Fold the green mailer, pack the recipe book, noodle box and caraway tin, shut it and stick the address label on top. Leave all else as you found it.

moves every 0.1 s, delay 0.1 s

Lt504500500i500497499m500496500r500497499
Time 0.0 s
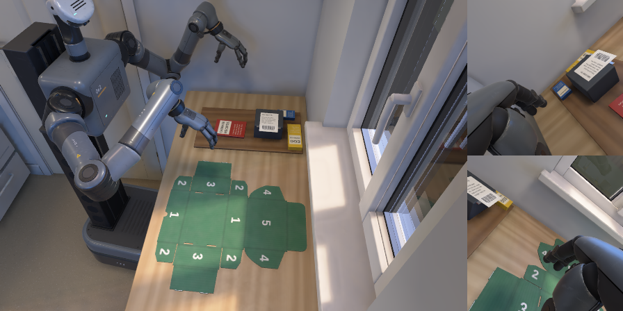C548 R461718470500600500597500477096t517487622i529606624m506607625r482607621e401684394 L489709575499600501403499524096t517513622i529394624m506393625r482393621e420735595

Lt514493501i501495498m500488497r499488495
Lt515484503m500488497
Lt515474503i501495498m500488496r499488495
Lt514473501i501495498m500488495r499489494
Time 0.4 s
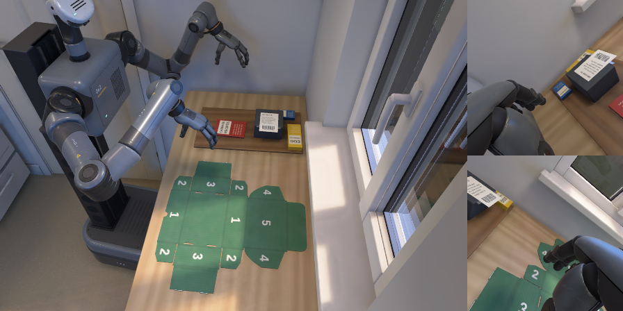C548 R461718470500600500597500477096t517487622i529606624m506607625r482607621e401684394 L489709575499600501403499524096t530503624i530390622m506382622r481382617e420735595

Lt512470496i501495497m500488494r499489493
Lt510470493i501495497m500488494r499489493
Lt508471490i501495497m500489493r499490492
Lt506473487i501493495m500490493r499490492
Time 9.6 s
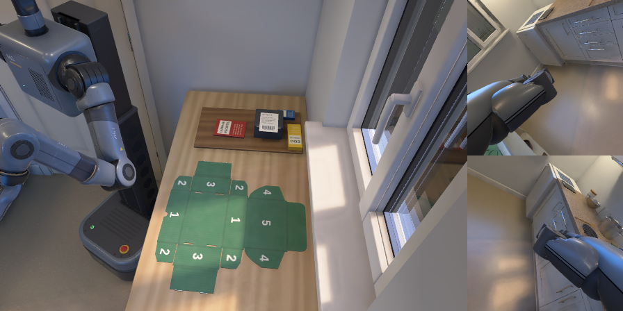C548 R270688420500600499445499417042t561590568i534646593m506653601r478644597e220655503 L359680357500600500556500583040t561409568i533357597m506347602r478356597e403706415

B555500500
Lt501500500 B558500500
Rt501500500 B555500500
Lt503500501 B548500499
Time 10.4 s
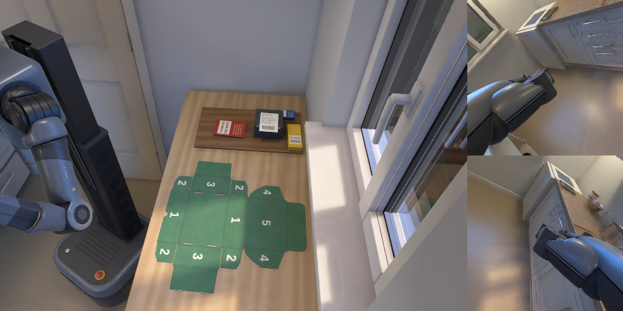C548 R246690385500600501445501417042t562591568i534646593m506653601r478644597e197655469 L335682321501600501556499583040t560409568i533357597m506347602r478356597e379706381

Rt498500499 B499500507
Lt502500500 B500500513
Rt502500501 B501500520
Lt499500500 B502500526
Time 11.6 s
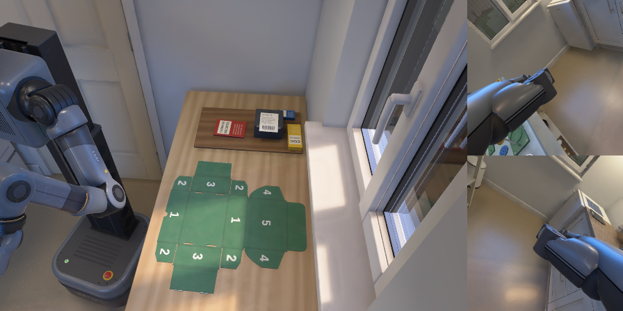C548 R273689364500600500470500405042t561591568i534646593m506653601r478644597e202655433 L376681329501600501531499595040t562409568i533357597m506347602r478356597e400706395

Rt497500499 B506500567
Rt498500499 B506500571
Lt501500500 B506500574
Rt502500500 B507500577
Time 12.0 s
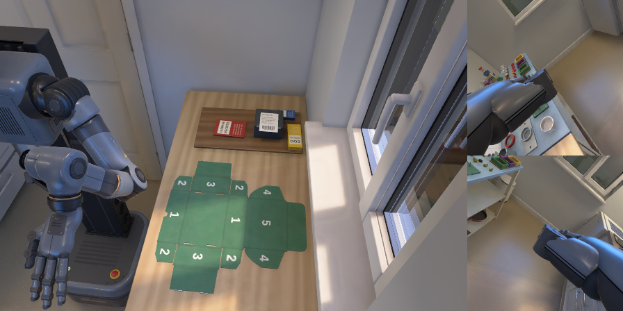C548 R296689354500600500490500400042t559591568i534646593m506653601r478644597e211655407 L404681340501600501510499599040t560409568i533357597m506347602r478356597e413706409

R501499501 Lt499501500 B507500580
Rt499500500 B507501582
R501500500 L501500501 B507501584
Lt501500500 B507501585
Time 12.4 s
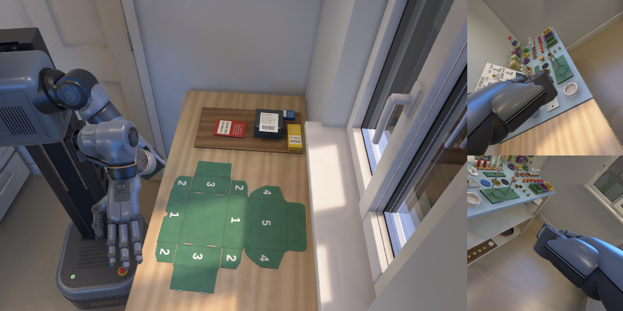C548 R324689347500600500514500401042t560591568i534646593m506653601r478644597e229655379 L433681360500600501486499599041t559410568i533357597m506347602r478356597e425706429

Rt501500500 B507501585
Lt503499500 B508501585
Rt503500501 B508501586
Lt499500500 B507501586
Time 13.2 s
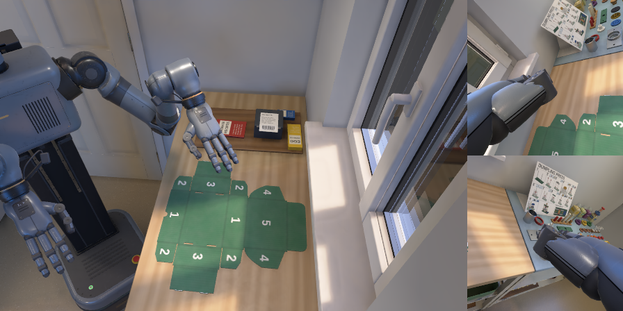C548 R385689357500600500562500421042t560591568i534646593m506653601r478644597e287655337 L473681422500600501439499579040t560409568i533357597m506347602r478356597e431706478

Rt501500500 B507501578
Lt499500500 B506501574
Rt499500500 B506501571
L499499500 B506501568
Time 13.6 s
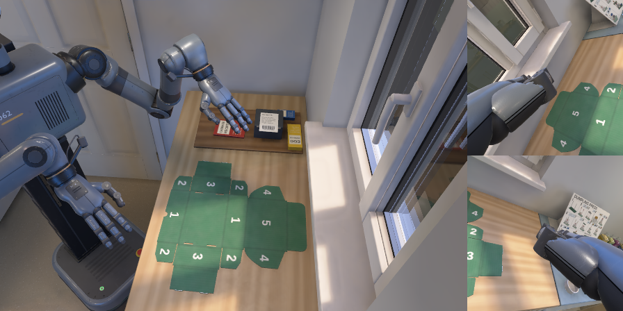C548 R410689372500600500578500438042t561591568i534646593m506653601r478644597e319655329 L480681455500600501422499563040t560409568i533357597m506347602r478356597e426706501

Lt501500500 B505501565
Rt501500500 Lt502500500 B505501560
Rt502500500 Lt503500500 B505501555
R499500499t503500500 B504501551
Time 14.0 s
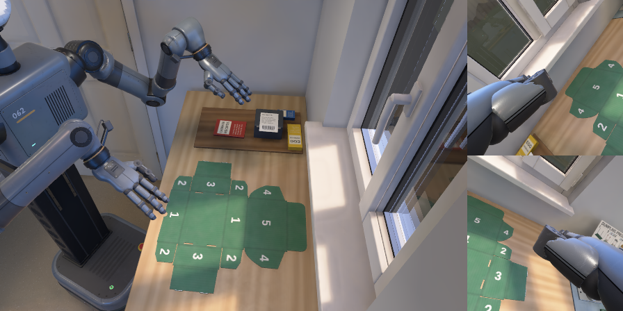C548 R427689388500600500589500454042t560591568i534646593m506653601r478644597e347655329 L479681483500600501411499546040t561409568i533357597m506347602r478356597e417706518

R499500499 L500500499t499500500 B504501546
Rt499500500 Lt497501500 B503501542
Rt497499500 Lt498501500 B503501537
Rt498500500 B502501532
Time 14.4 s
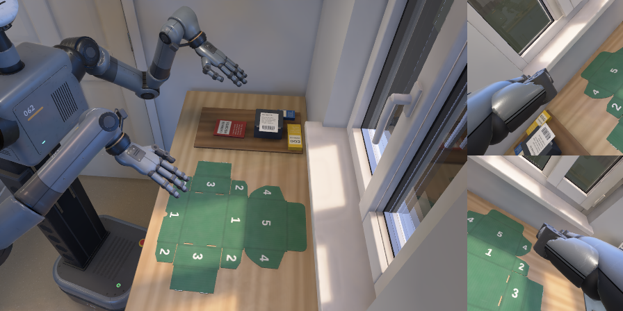C548 R436689401500600500594500467042t561591568i534646593m506653601r478644597e367655332 L475681503499600501406499534040t560410568i533357597m506347602r478356597e409706529

Lt502500500 B502500526
Rt502500500 L500500499 B502500520
Lt499500500 B501500515
R499500498t499500500 L500499498 B500500510
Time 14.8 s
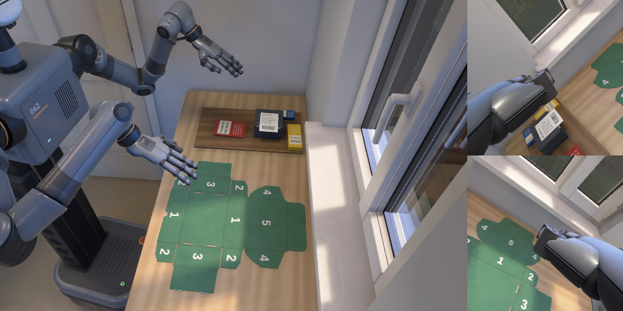C548 R441689409500600500597500474042t561591568i534646593m506653601r478644597e378655335 L472681513499600501404499527041t561410568i533357597m506347602r478356597e404706535

hold
Lt500500499
Rt501500500 L500500500t502499500
R501500500t502500500 Lt503499500
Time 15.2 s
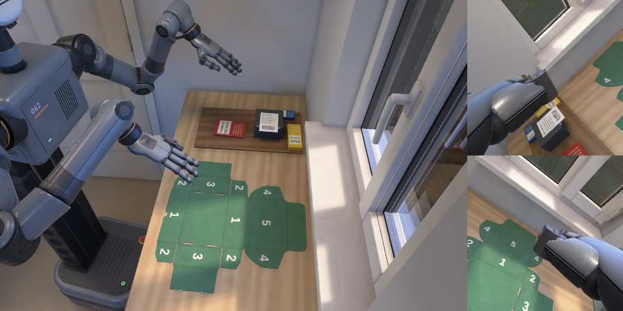C548 R441689410500600500597500475042t559591568i534646593m506653601r478644597e380655335 L472681514499600501403499525041t559410568i533357597m506347602r478356597e403706536

Rt503500500
Lt499500500
Rt498500500 Lt497501500
Lt498501500
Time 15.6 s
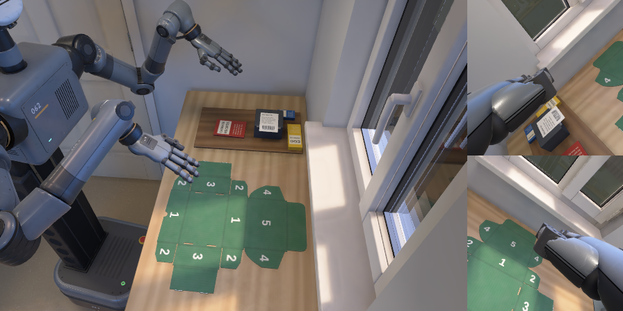C548 R442689410500600500597500475042t562591568i534646593m506653601r478644597e380655335 L472681514499600501403499525040t561409568i533357597m506347602r478356597e403706536

hold
Rt500499500 Lt502500500
Rt502500500
R499501501501500500500 Lt499500500
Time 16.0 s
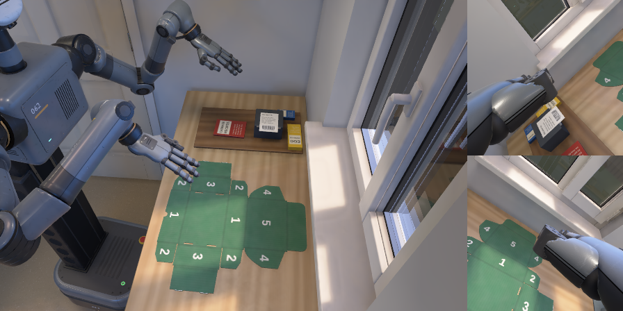C548 R441689410500600500597500475042t559590568i534646593m506653601r478644597e380655335 L472681514499600501403499525041t561410568i533357597m506347602r478356597e403706536

R497502504503501502500t499500500
R495504509506501504500t498500499e501498500
R493506514510502505500e500496500 Lt501500500
R490507519513504507500t501500500e501498500
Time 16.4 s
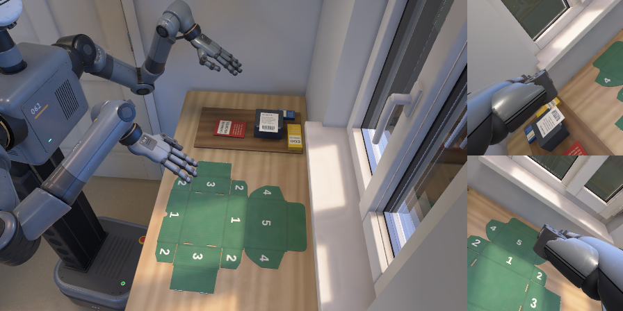C548 R439691414495599509596507474042t559591567i534646593m506653601r478644597e380655335 L472681514499600501403499525041t559410568i533357597m506347602r478356597e403706536

R486508523516506510500e502498501 Lt503499500
R483507526519508513500t503500501e501498500
R482505529522510515500e500496500 Lt499500500
R481503531524513518500t499500500e500497500
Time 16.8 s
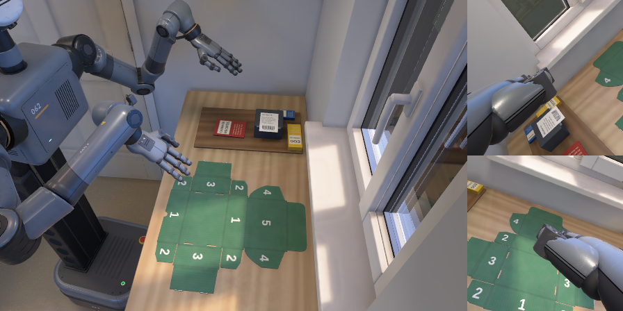C548 R433694425482593533591529469042t561591568i534646593m506653601r478644597e381654336 L472681514499600501403499525040t562409568i533357597m506347602r478356597e403706536

R481498533526517521500t497500499e501497501
R482493534527521525500t498500500e500498499
R486488533528525529500e500497500 Lt501500500
R492484531527528532500t502500500e501495501
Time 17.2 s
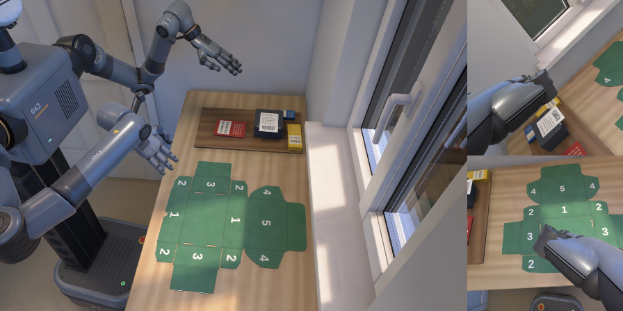C548 R425691441471563572564569466042t559591568i534646593m506653601r478644597e381653336 L472681514499600501403499525040t560410568i533357597m506347602r478356597e403706536

R500481528527532536500t503500500e502495501 Lt499500500
R509479524526536540500e501494500
R520479517524539544500t499500500e499496499
R530481510523541546500t497500500e500495499 Lt501500500
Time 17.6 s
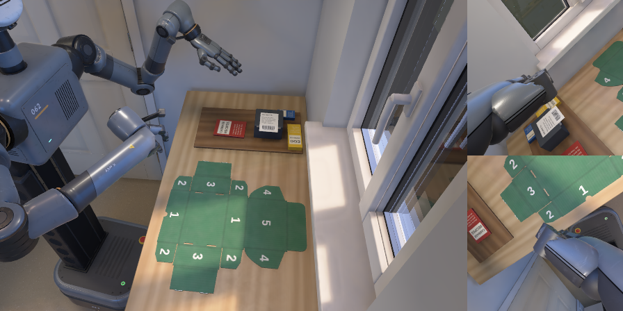C548 R427681453494516599500599484042t562591568i534646593m506653601r478644597e382651336 L472681514499600501403499525040t559409568i533357597m506347602r478356597e403707536

R540488502522543549500t498500500e500495499 Lt502500500
R547494493520545550500e499496500 Lt503500500e501501499
R552503483519545551500t502500500e498496499
R554512474519546552500e498495498 Lt498500500
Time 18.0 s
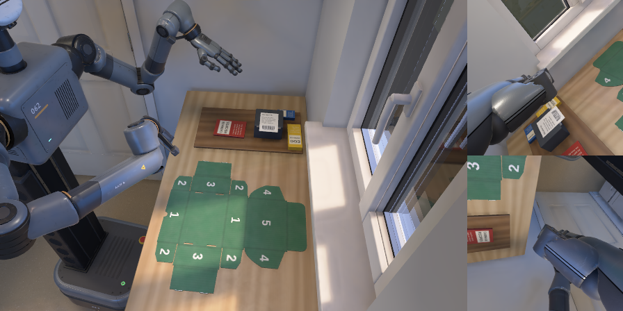C548 R448676452554503584438570537042t560591568i534646593m506653601r478644597e382648336 L472681514499600501403499526040t562410568i533357597m506347602r478356597e403706536

R554522466518547552500t499500500e499496498
R549529459518546550500e499495500 Le498498500
R543536453518546548500e498495498 Lt501500500
R536541449517546545500t500499500e499496500
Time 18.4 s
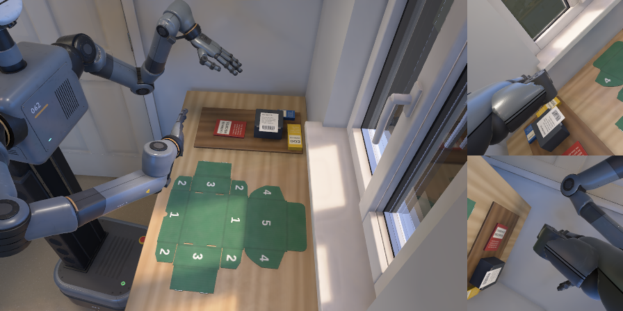C548 R474690432581548533464496593042t559591568i534646593m506653601r478644597e382646336 L472681514499600501403499526040t559409568i533357597m506347602r478356597e403706536

R528543446517545542500t502500500e498496499 Lt503500500
R520544445516544539500t502500500
R512544446514543536500t499500500 Lt499500500
R505541448513540532500 Lt497500500
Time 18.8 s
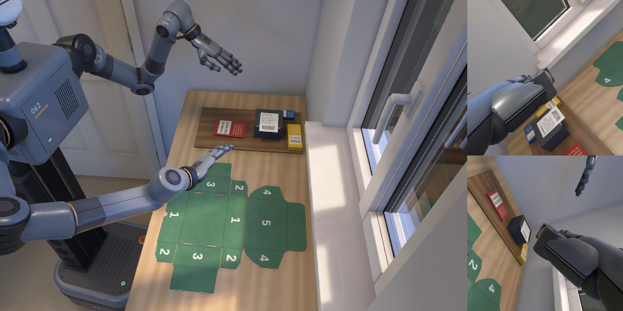C548 R482708410556583507531472591042t561591568i534646593m506653601r478644597e381644336 L472681514499600501403499525040t562409568i533357597m506347602r478356597e403706536

R500537451512538528500t499500500 Lt498500500
R495533456510535524500
R492528461508531520500t502500500 Lt502500500
R491524466506527517500t503500500e499495500
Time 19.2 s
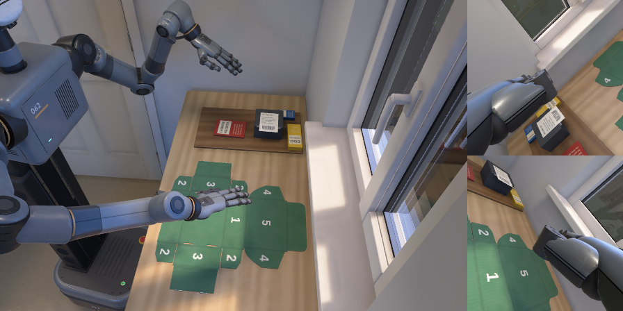C548 R480725389519598503583482553042t560591568i534646593m506653601r478644597e381643336 L472681514499600501403499525040t560409568i533357597m506347602r478356597e403706536

R491520472505523514500 Lt499500500
R493514479504518510500t499500500
R494511484502513508500t497500500
R496507490501508505500t498500500 Lt501500500
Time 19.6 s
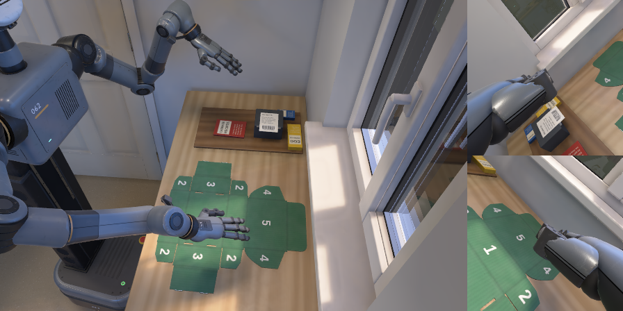C548 R476733378501600508597497522042t561591568i534646593m506653601r478644597e380642336 L472681514499600501403499525040t559409568i533357597m506347602r478356597e403706536

Lt502500500
R499500499t502500500 Lt503500500
R500499500500500500500
Rt499500499 Lt498500500
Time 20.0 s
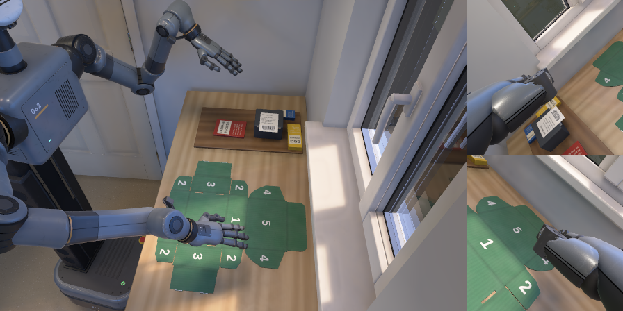C548 R475734376499600509598500517042t561591568i534646593m506653601r478644597e380642336 L472681514499600501403499525040t562409568i533357597m506347602r478356597e403706536

R500500501
L502502497500501500500
Rt501500500 L510512488499506501500t500500499
Rt502500501 L523529473499514502500t502500500
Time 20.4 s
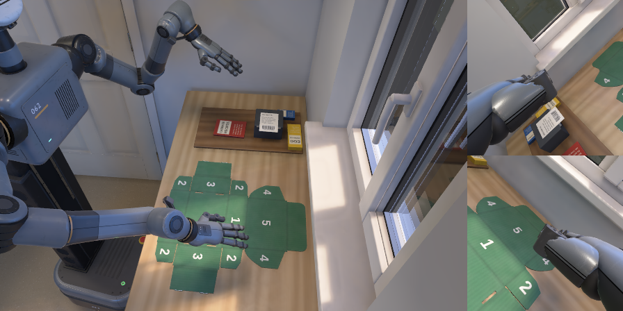C548 R475734376498600509599500517042t559591567i534646593m506653601r478644597e380642336 L473682513499600501404499527040t559409568i533357597m506347602r478356597e403706536

Rt503500501 L533549455498521503500e499505491
L535566441496525503500t499501500e498507488
Rt498500500 L530577433495526502500e497509485
L520581434495524501500e497509485
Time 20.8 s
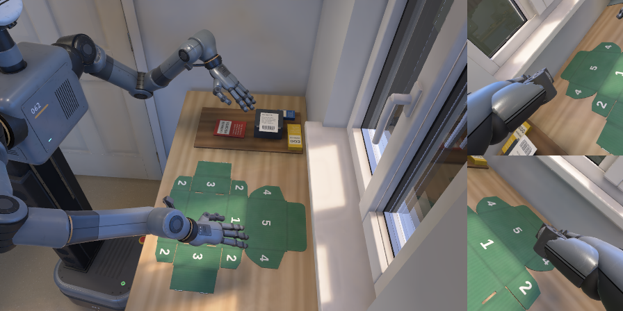C548 R475734376498600509599500517042t562591568i534646593m506653601r478644597e380642336 L487710488493600497420496561041t559410568i533357597m506347602r478356597e403709530

L509574442495520500500t501500500e496509487
Rt500499500 L501558457496514499500e496507490
Rt502500500 L499535474497508499500t503499501e496505494
L499514490
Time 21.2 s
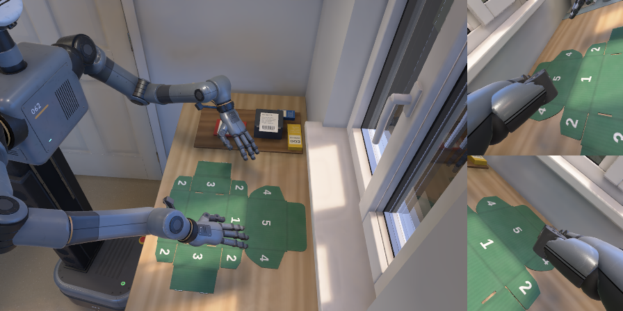C548 R475734376498600509599500517042t560590568i534646593m506653601r478644597e380642336 L489734469491599494436499577041t561410568i533357597m506347602r478356597e402712526

Rt499500500 Lt499500500
L499500500
hold
R500504500t501500500 L500504500
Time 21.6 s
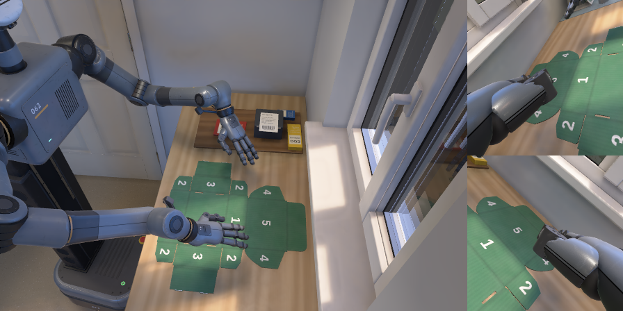C548 R475734376499600509599500517042t559591568i534646593m506653601r478644597e380642336 L489735469492599493436500577040t560409568i533357597m506347602r478356597e402712525

R500525500t502500500 L500525500500500499500t501500500
R499547500t503500500 L500547500
R499558499e507543506 L501558500t499500500
R499557499t499500500 L501557500
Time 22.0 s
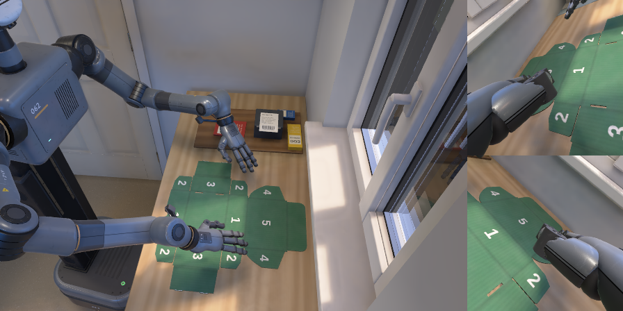C548 R475748376498600509599500517042t561590568i534646593m506653601r478644597e382650336 L489749469492599493436501577041t561410568i533357597m506347602r478356597e399714525

R499544500t497500500 L500543500
R499529500t498500500 L499527501t501500500
R500512500 L499512500t502500500
R499504501t502500500 L499504500t503500500
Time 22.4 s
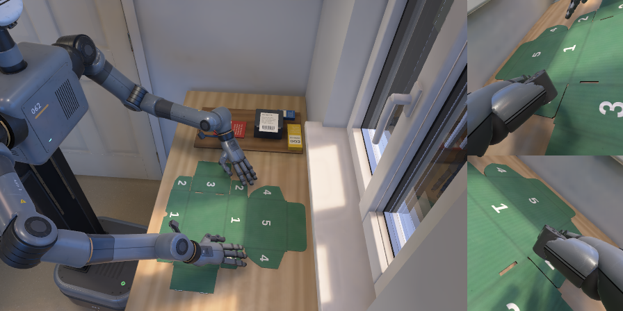C548 R475765376498600509599500517042t559591568i534646593m506653601r478644597e384665340 L489766468492599493436500577040t560410568i533357597m506347602r478356597e397716522

hold
Rt499500499 Lt499500500
L501500500t497500500
R500504499 L501505501t498500500
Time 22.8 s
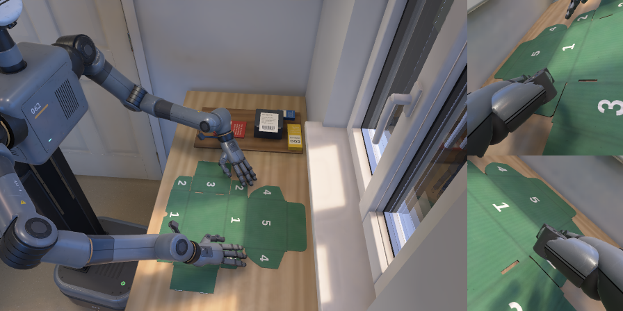C548 R475765376498600509599500517042t560591568i534646593m506653601r478644597e383667340 L489766468493599493436501577040t561409568i533357597m506347602r478356597e396716522

R501509499t501500500 L501510500
R502512500t502500501 L501512500t502500500
R501511502t503500501 L500511501
R496507507 L494507503t499500500
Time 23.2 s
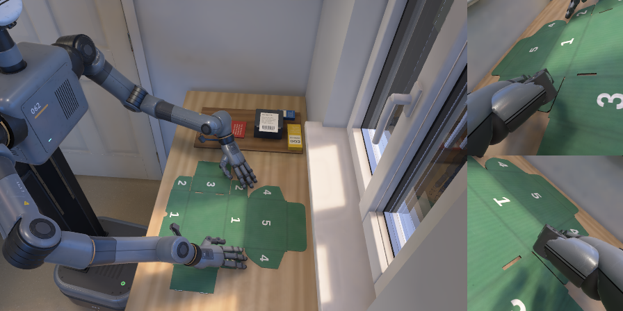C548 R476769376498600509599500517042t561591568i534646593m506653601r478644597e384669341 L490770468493599493436501577040t561410568i533357597m506347602r478356597e397716521

R491502512t498500500 L487502504
R487501516m500497504 L484501506m500501501
R487501516m500496505 L484501506t501500500m500502502
R488501516t501500500 L484501506t502500500m500503503
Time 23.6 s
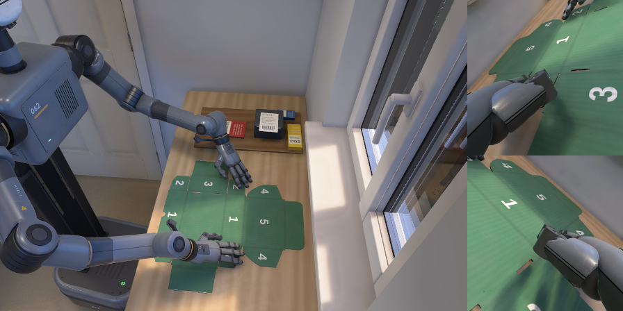C548 R471770382499600509599499517042t559591568i534646593m506654600r478644597e380674340 L484771471493599493436501577041t559409568i533357597m506347601r478356597e391718524

R487501516m500496505 L484501506t503500500m500503503
R485501515t503500500m500496505 L484501506m500503504
R483501514m500495506 L484501507t499500500
R483502513t499500499 L485501507t497500500
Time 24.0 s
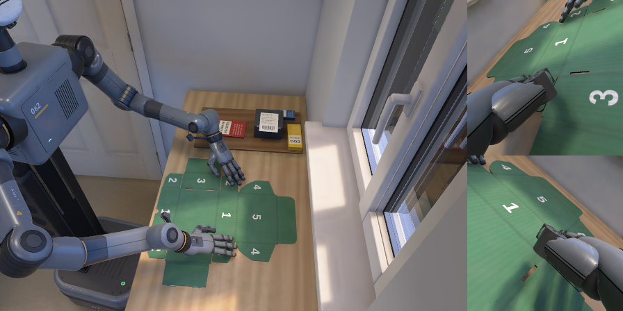C548 R466770388499600509599499517042t562591568i534646593m506653601r478644597e376676338 L477771474493600493436502577040t562409568i533357597m506347602r478356597e384719528

R483502512t497500500m500494506 L485501507t498500500
R483502512t498500500m500497504 L485501507
R483502512m500498501e495500497 L484501507t502500500m500501501
R482502512t502500500m500499500e495500497 L484501506m500499499
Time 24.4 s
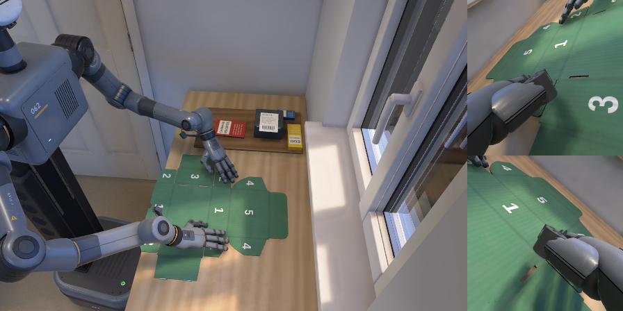C548 R460770392500600509599499517042t560591568i534646593m506653601r478644597e373678337 L471771476494600493436502577040t560409568i533357597m506347602r478356597e379719530

R483501512m500504495e495501498 L485501506500501501500t499500499m500498496
R486502509t499500500m500504495e497501499 L489501505m500497495e490501502
R491501505m500504495 L493500503r500500499
R497493498m500503495 L498492501t501500500m500501501r500500499
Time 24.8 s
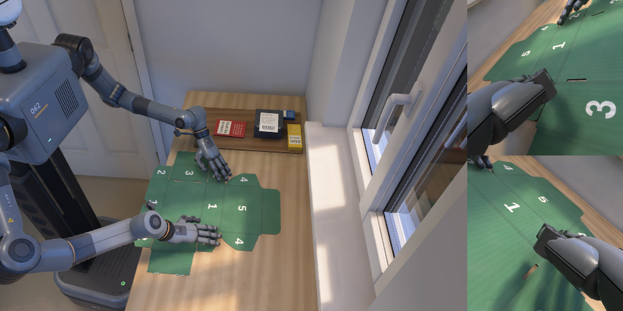C548 R453770396499600509599500517043t560591568i534646593m506656598r478645596e371679336 L465772479493599493436501577042t559409567i533357597m506345598r478355597e373719533

R500485491t501500500m500501498r500499501 L502484500t502500501m500503504
R502481487t502500500m500499500 L503481500t503500501
R498482490500500499500t503500501m500501499 L504482501500501499500r500500501
R476492505500499495500t502500500 L513489506498506496500t498500500r500500501
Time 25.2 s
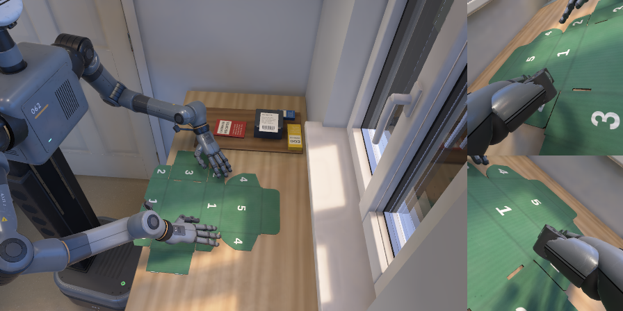C548 R453764393499600509599500517043t561591568i534646593m506655600r478644597e369674334 L466765479493599493437501577040t562409568i533357597m506347600r478356596e373719534

R453502520500499490500t498500499m500502497e458522492 L522496513496512492500m500500501
R442506527500500488500m500499500e451529496 L526499517495514490500
R441505528500500487500m500498502e450527500 L527499517495514490500t500500499
R441506528501499487500t500500501m500497504e451525504 L528500517495514490500t502500500
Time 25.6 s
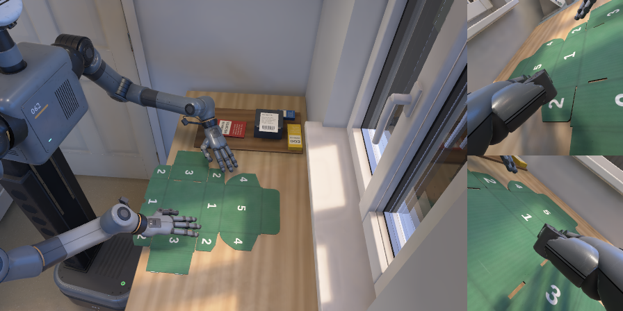C548 R434764401513599508597486518043t560591567i534646593m506655598r478644597e354680331 L476763484503599487452513587040t559409568i533357597m506347601r478356597e379716537

R442507528501499488500t502500501e454523507 L528501516495514489500
R442508528500499488500t503500501e458521510 L529503516495514489500t499501500
R441509528500499488500e462518512 L529505516495514490500
R441514524501499490500t499499499e467514512 L529513513496512492500t499500500
